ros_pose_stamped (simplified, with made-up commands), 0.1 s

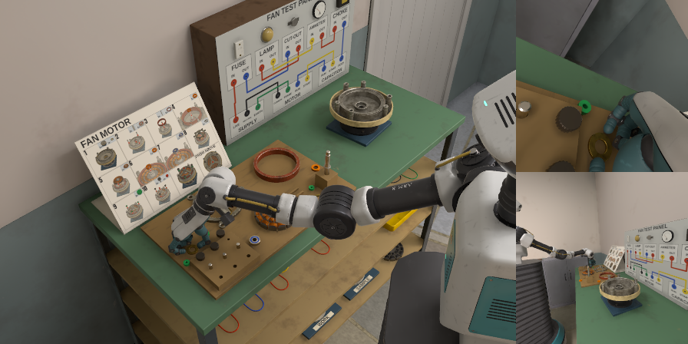R 679 -171 8, 0 0 -100, 77 63 0, 18, tips 17 23 107, 17 70 108, 6 43 74, -10 40 66, -21 39 60. Base. Camera 218 635 1098, 23 -71 -67, -96 -27 -4
pose: {position: {x: 0.6792, y: -0.1706, z: 0.0077}, orientation: {x: 0.429, y: 0.903, z: -0.001, w: 0.000}}
gripper: {position: 0.0184}
thumb: {thumb_x: 0.0170, thumb_y: 0.0233, thumb_z: 0.1068}
index: {index_x: 0.0172, index_y: 0.0701, index_z: 0.1076}
middle: {middle_x: 0.0061, middle_y: 0.0433, middle_z: 0.0739}
ring: {ring_x: -0.0097, ring_y: 0.0405, ring_z: 0.0659}
little: {little_x: -0.0214, little_y: 0.0390, little_z: 0.0597}
base: {forward: 0.0000, left: 0.0000, turn_left: 0.000}

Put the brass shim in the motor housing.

pose: {position: {x: 0.6793, y: -0.1705, z: 0.0077}, orientation: {x: 0.429, y: 0.903, z: -0.001, w: 0.000}}
gripper: {position: 0.0141}
thumb: {thumb_x: 0.0170, thumb_y: 0.0255, thumb_z: 0.1058}
index: {index_x: 0.0172, index_y: 0.0642, index_z: 0.1076}
middle: {middle_x: 0.0061, middle_y: 0.0433, middle_z: 0.0740}
ring: {ring_x: -0.0097, ring_y: 0.0405, ring_z: 0.0660}
little: {little_x: -0.0212, little_y: 0.0390, little_z: 0.0597}
